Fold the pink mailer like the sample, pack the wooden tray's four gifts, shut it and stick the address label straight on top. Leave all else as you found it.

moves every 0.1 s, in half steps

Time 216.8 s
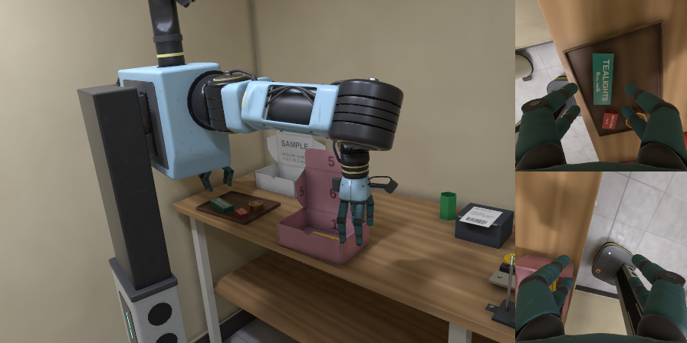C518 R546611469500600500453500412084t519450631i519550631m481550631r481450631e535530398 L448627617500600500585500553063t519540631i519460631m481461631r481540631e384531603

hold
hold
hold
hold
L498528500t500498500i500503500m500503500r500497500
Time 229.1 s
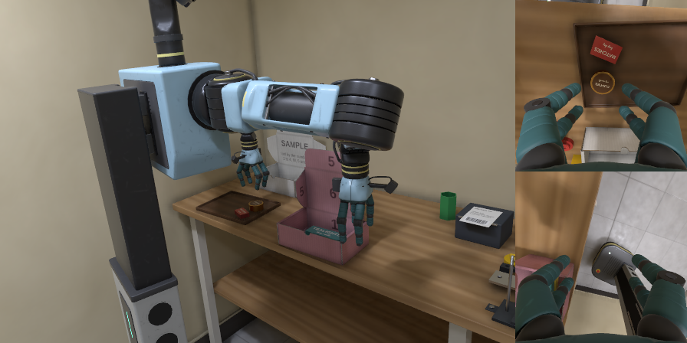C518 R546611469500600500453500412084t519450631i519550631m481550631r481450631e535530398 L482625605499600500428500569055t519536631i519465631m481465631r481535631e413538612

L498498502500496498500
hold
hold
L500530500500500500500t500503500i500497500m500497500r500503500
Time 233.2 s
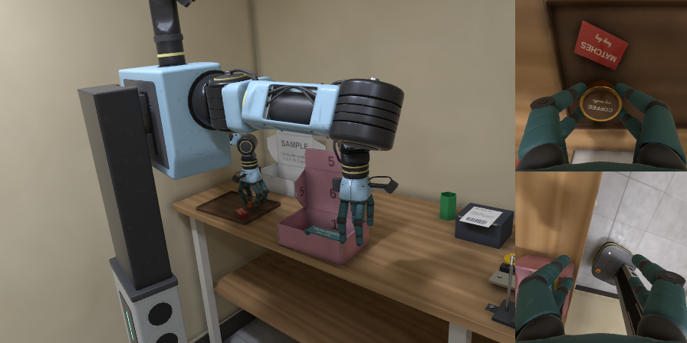C518 R546611469500600500453500412084t519450631i519550631m481550631r481450631e535530398 L481642608500600500426500568037t519526631i519473631m481472631r481527631e418545611

L497408475500516500500
L498424453500530500500
L499448435500542500500
L498468427500546500500
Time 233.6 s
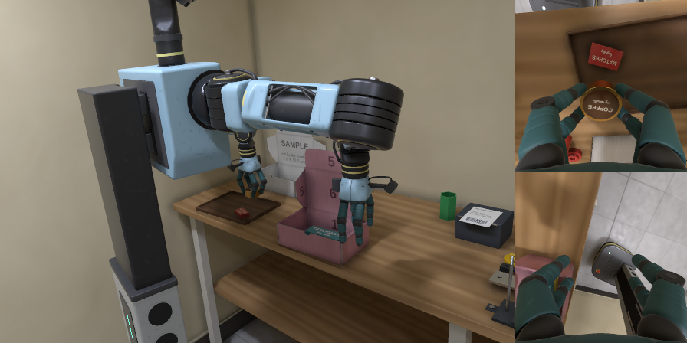C518 R546611469500600500453500412084t519450631i519550631m481550631r481450631e535530398 L481631602500600500436500577037t519526631i519473631m481472631r481527631e414540612

L500478425500548500500
L500482425500548502500
L502484424500546502500
L505486422500546500500
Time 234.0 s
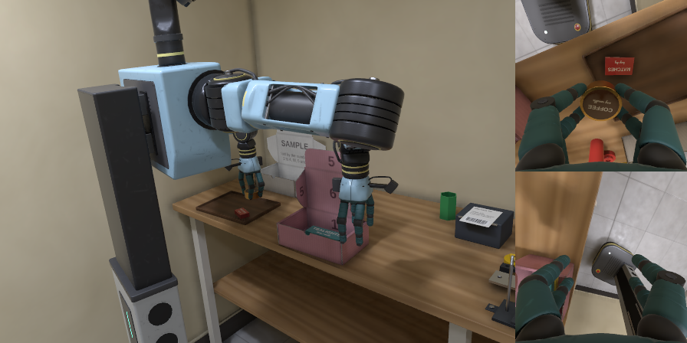C518 R546611469500600500453500412084t519450631i519550631m481550631r481450631e535530398 L481627588500600501462499593037t519526631i519473631m481472631r481527631e415540612

L509488418498546500500
L511494417498546500500
L514496413498546500500e557510498
L516500413500546500500
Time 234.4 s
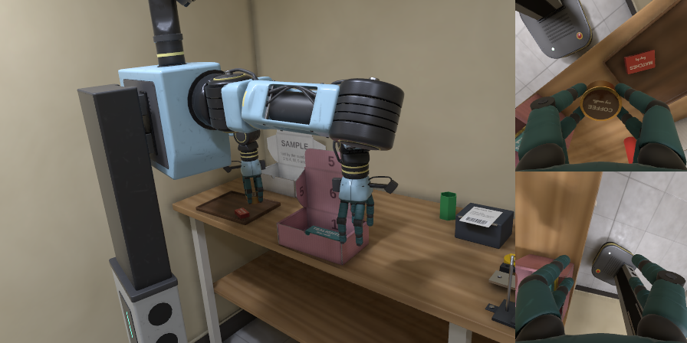C518 R546611469500600499453500412084t519450631i519550631m481550631r481450631e535530398 L483626575500600500488500599037t519526631i519473631m481472631r481527631e422542612

L516498413500546500500
L514500415500546500500
L511498417500548500500
L514498411498548500500
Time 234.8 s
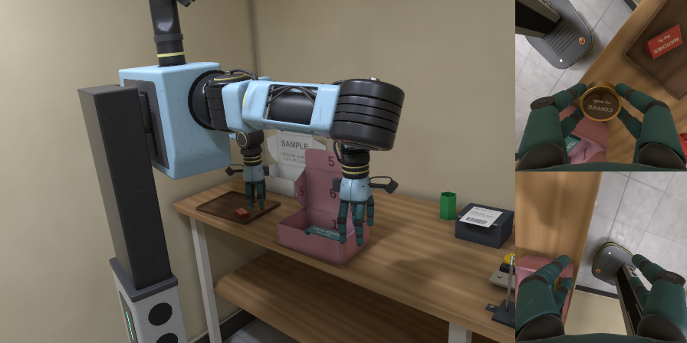C518 R546611469500600500453500412084t519450631i519550631m481550631r481450631e535530398 L486626562500600501511499599037t519526631i519473631m481472631r481527631e432545610

L523498404498548500500
L546500399498542500500
L569500396500536500500
L587498397500526500500
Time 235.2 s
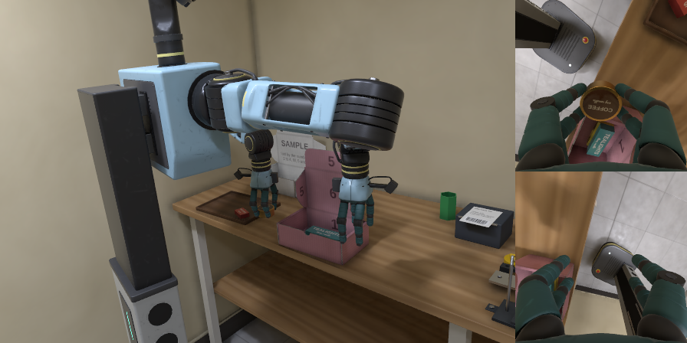C518 R546611469500600499453500412084t519450631i519550631m481550631r481450631e535530398 L494627544499600500538500593037t519526631i519473631m481472631r481527631e448549604

L596498400500518498500e615516423
L600496405498514498500
L602498415498512498500
L608500460498510498500
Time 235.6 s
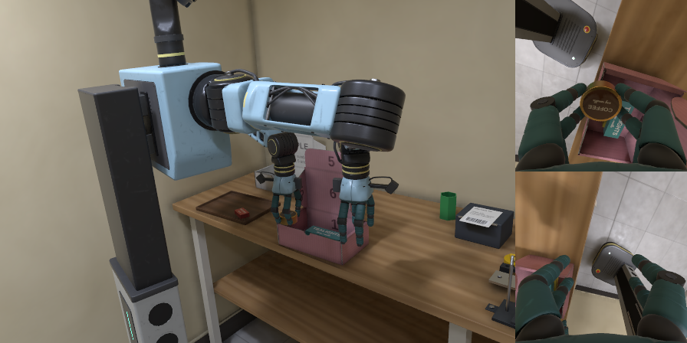C518 R546611469500600500453500412084t519450631i519550631m481550631r481450631e535530398 L511627529499600500546500589037t519526631i519473631m481472631r481527631e466552591

L614504511
L601506544
L578506551
L546504536
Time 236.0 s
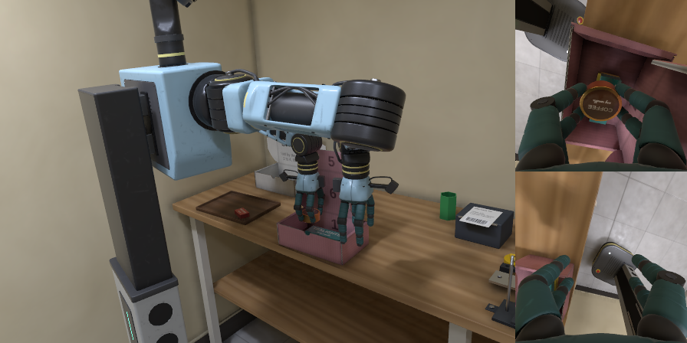C518 R546611469500600500453500412084t519450631i519550631m481550631r481450631e535530398 L527628534499600500548501588037t519526631i519473631m481472631r481527631e472552584

hold
L505498509
hold
hold
hold
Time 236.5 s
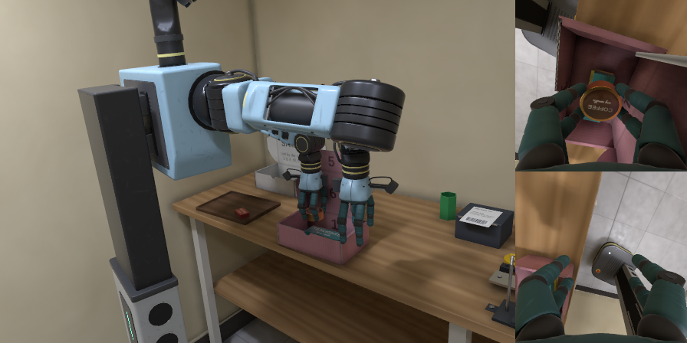C518 R546611469500600500453500412084t519450631i519550631m481550631r481450631e534530398 L529628535500600500547500588037t519526631i519473631m481472631r481527631e473552583

hold
hold
L496500501
L495500503
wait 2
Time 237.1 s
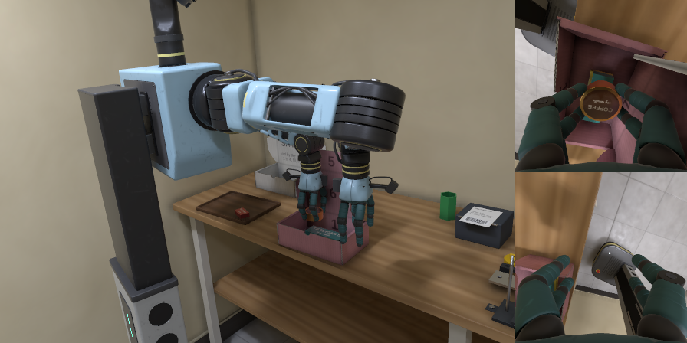C518 R546611469500600500453500412084t519450631i519550631m481550631r481450631e535530398 L528628536500600500547500588037t519526631i519473631m481472631r481527631e472552584

hold
L498498500
hold
L498508500
L498526502
L498542502
L498550502
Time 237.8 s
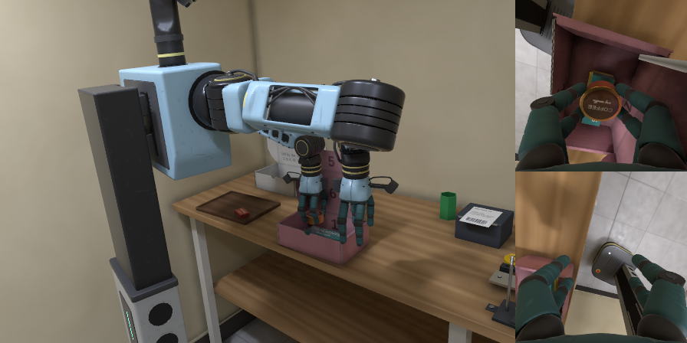C518 R546611469500600500453500412084t519450631i519550631m481550631r481450631e535530398 L529631536500600500547500588037t519526631i519473631m481472631r481527631e472553583

L496546499
L498534500
L496520501
L498510502
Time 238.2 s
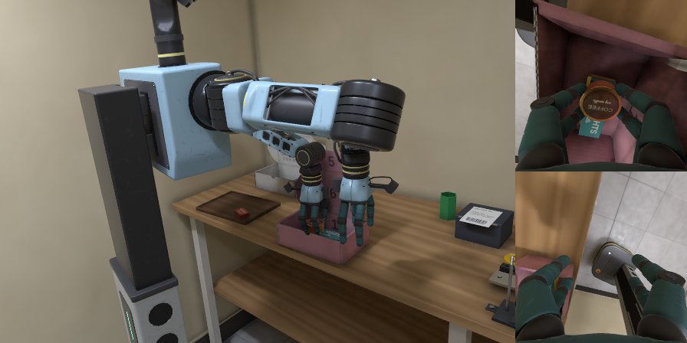C518 R546611469500600500453500412084t519450631i519550631m481550631r481450631e535530398 L529638536500600500548500588037t519526631i519473631m481472631r481527631e472556581

hold
L498502502
hold
hold
L498500502t500493499i501513497m501513497r501487497
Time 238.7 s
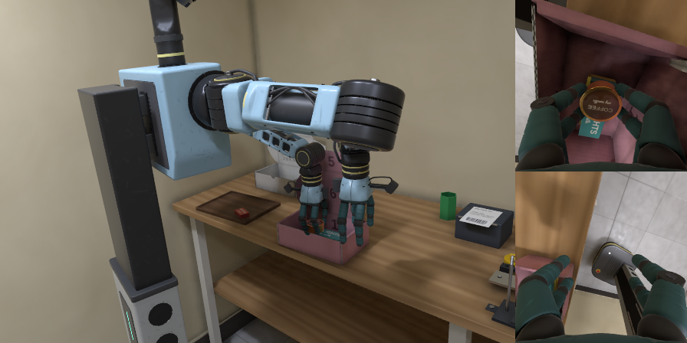C518 R546611469500600500453500412084t519450631i519550631m481550631r481450631e535530398 L529638536500600500548500588037t519526631i519473631m481472631r481527631e472556581

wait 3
Lt500496499i500508498m500508498r500492498
Lt500499500i500501500m500501500r500499500
Lt500502500i500498500m500498500r500502500
Lt500504500i500496500m500496500r500504500
Lt500508500i500492500m500492500r500508500
Lt500510500i500490500m500490500r500510500
Lt500507500i500493500m500494500r500507500
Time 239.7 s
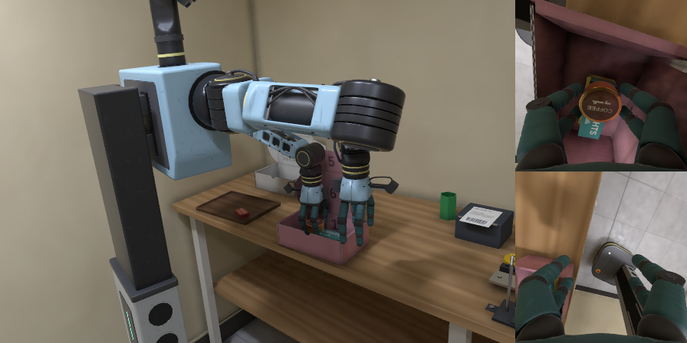C518 R546611469500600500453500412084t519450631i519550631m481550631r481450631e535530398 L529638536500600500547500588053t519534631i519466631m481465631r481535631e472557581

Lr500503500
L498498500i500499500
hold
L498486500
L499460504
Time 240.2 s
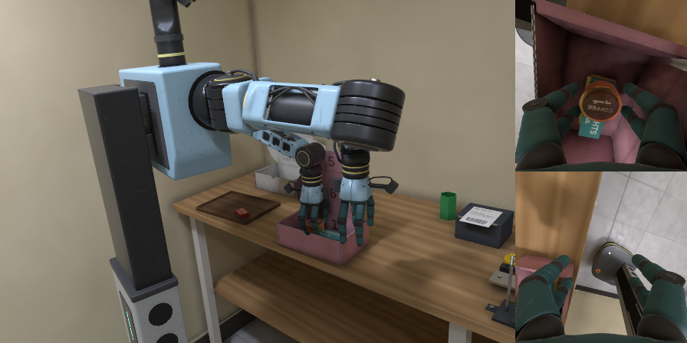C518 R546611469500600500453500412084t519450631i519550631m481550631r481450631e535530398 L529638536500600500547500588059t519538631i519462631m481462631r481538631e472556581

L498436502
L488428496
L468440482
L433462459500502502500
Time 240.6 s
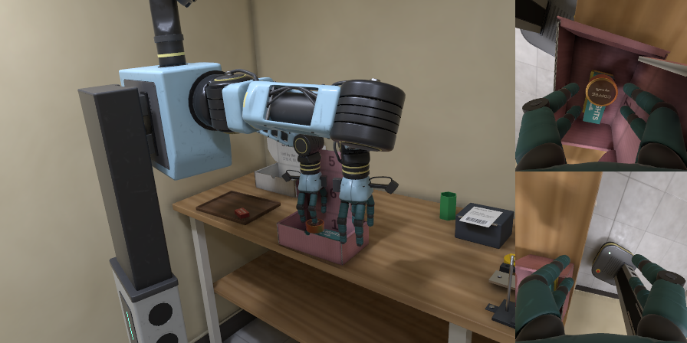C518 R546611469500600500453500412084t519450631i519550631m481550631r481450631e535530398 L527628535501600500547500588059t519538631i519462631m481462631r481537631e472552584

L404480451500500502500
L387490471500490500500
L384494508500478500500e446498555
L388496553500466502500e424492572
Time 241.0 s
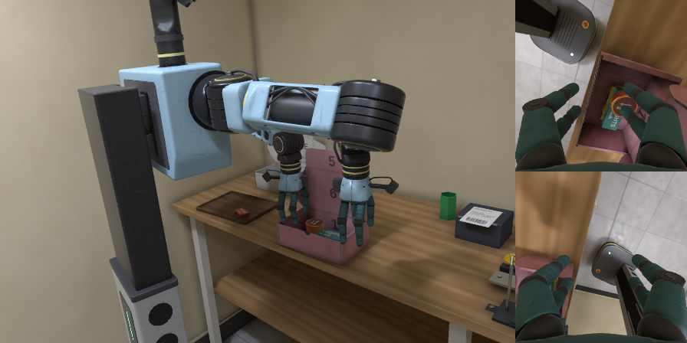C518 R546611469500600500453500412084t519450631i519550631m481550631r481450631e535530398 L511625530501600500544499590059t519538631i519462631m481462631r481537631e466553590

L392498584500458502500e404488580
L399500593500454502500e393486578
L409500589500452502500
L425500577500452502500
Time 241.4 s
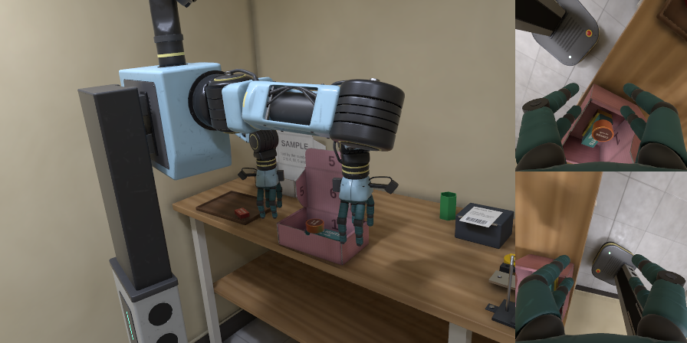C518 R546611469500600500453500412084t519450631i519550631m481550631r481450631e535530398 L495624544501600500520500598059t519538631i519462631m481462631r481537631e450550603

L441500565500452502500
L454500556500452502500
L463500549500452502500
L470500546500452502500
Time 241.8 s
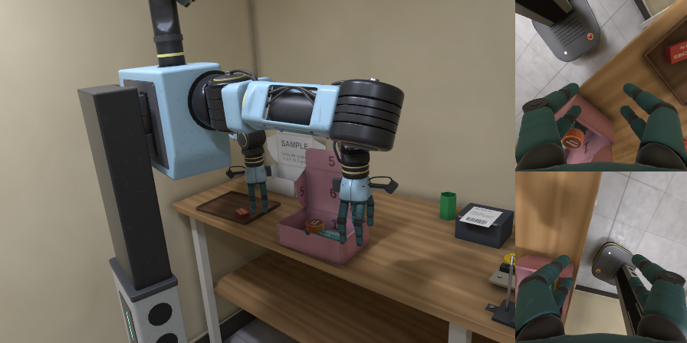C518 R546611469500600500453500412084t519450631i519550631m481550631r481450631e535530398 L487624554500600500493500600059t519538631i519462631m481462631r481537631e437549608

L474500543500454500500
L478500541502454500500
L480500540502454500500
L480500540500452500500
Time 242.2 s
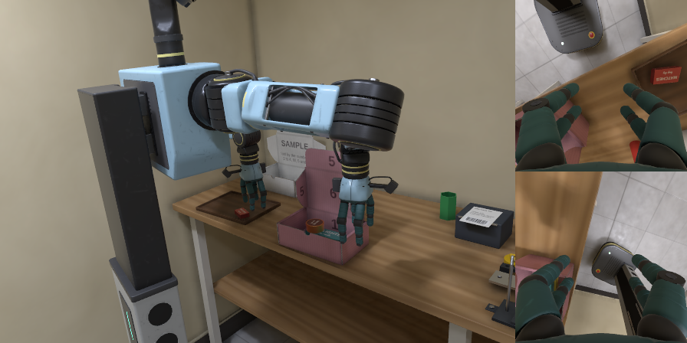C518 R546611469500600500453500412084t519450631i519550631m481550631r481450631e535530398 L483624561500600500467500594059t519538631i519462631m481462631r481537631e429547610

L480500540500452500500
L480500540500452500500
L480500540500454500500
L480500542500454500500
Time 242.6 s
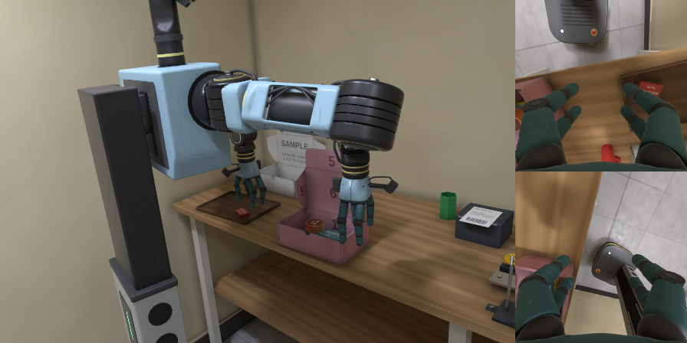C518 R546611469500600500453500412084t519450631i519550631m481550631r481450631e535530398 L480624567500600500442500582059t519538631i519462631m481462631r481537631e422546611

L480500542500454500500
L480500540500454500500
L479500539500454500500
L479498539502452500500
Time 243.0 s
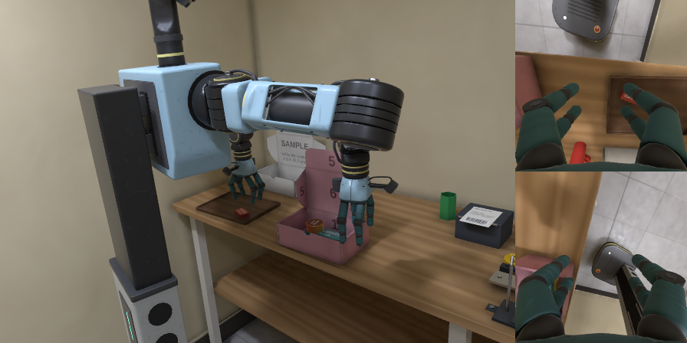C518 R546611469500600500453500412084t519450631i519550631m481550631r481450631e535530398 L477625574500600499423500564059t519538631i519462631m481462631r481537631e415544611

L480498540502452500500
L483500536500452500500
L483500536500454500500
L483500534500454500500
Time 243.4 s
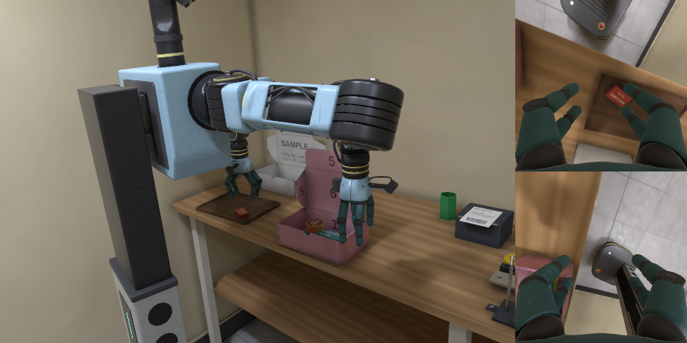C518 R546611469500600500453500412084t519450631i519550631m481550631r481450631e535530398 L474625581500600500408500540059t519538631i519462631m481462631r481537631e410542611

L484500532500454500500
L484500532500452500500
L486500530500452500500
L486500528500452500500
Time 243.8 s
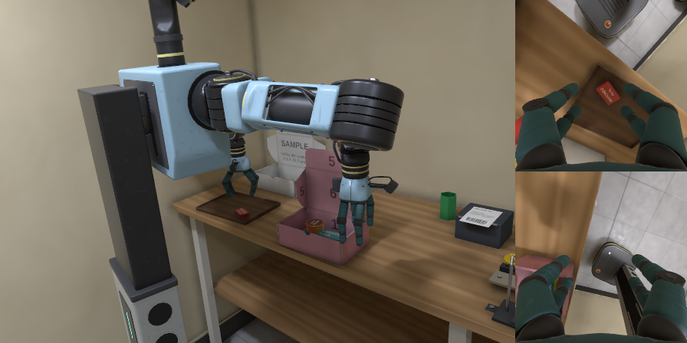C518 R546611469500600500453500412084t519450631i519550631m481550631r481450631e535530398 L472625586500600500401500514059t519538631i519462631m481462631r481537631e405540610

L488502527500454500500
L488502527500454500500
L488502527502454500500
L488500527502452500500
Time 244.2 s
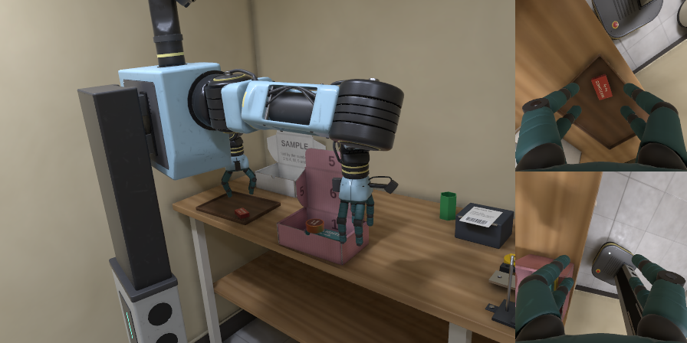C518 R546611469500600500453500412084t519450631i519550631m481550631r481450631e535530398 L470625591500600500401500487059t519538631i519462631m481462631r481537631e403539610

L486500526500452500500
L489500525500456500500
L489500521500462500500
hold
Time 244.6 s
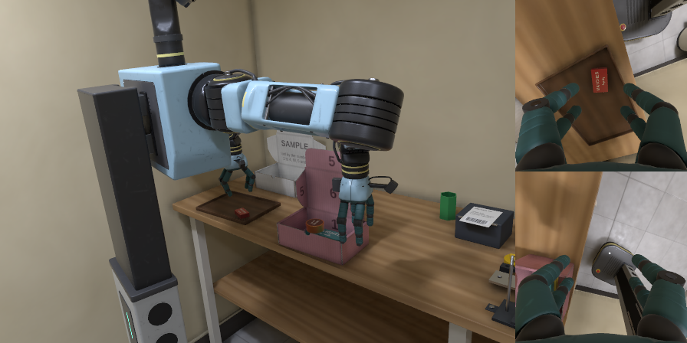C518 R546611469500600500453500412084t519450631i519550631m481550631r481450631e535530398 L469625595500600500407500462059t519538631i519462631m481462631r481537631e401538609

hold
hold
hold
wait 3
L501500496
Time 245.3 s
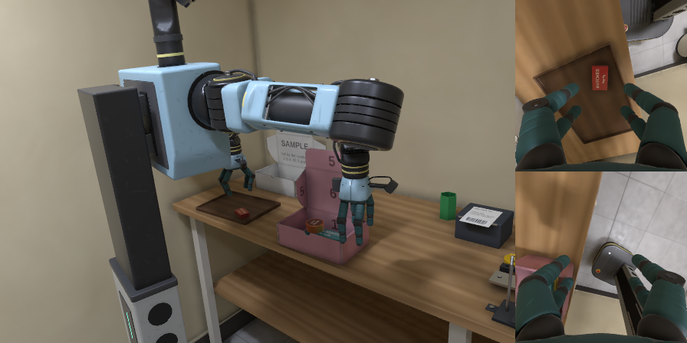C518 R546611469500600500453500412084t519450631i519550631m481550631r481450631e535530398 L468625596500600500409500458059t519538631i519462631m481462631r481537631e400538609

hold
hold
hold
hold
L500526500t499495500i500505500m500505500r500495500e516504504
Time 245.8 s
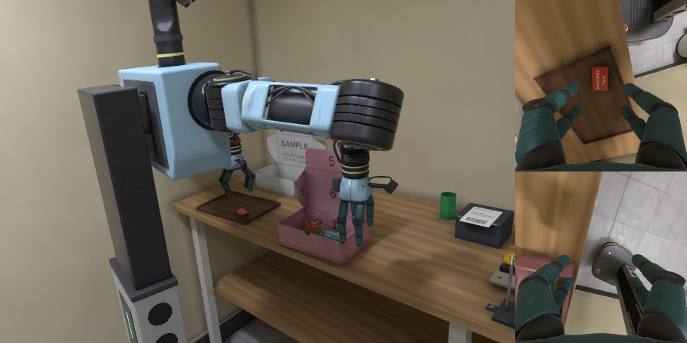C518 R546611469500600500453500412084t519450631i519550631m481550631r481450631e535530398 L469625595500600500409500458059t519538631i519462631m481462631r481537631e400538609

L504556503
L506586503t500495500i500505500m500505500r500495500
L504596503t500499500i500502500m500502500r500498500
L500588500t500495499i500507499m500507499r500493499
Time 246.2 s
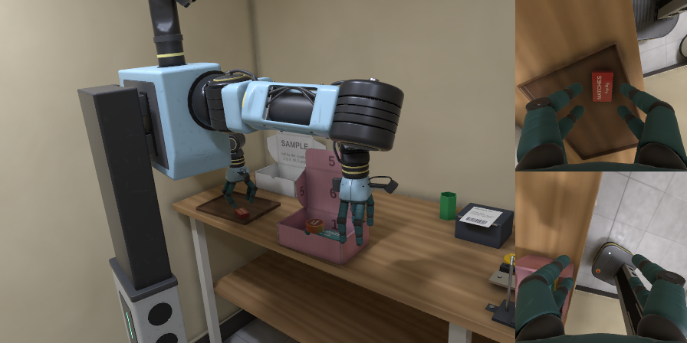C518 R546611469500600500453500412084t519450631i519550631m481550631r481450631e535530398 L470639596499600500409499458050t519533631i519467631m481467631r481533631e406542610

L498570498t500498500i500503500m500502500r500498500
L500546498t500497500i500505500m500505500r500495500
L504526501t500500501i500499500m500499500r500501500
hold
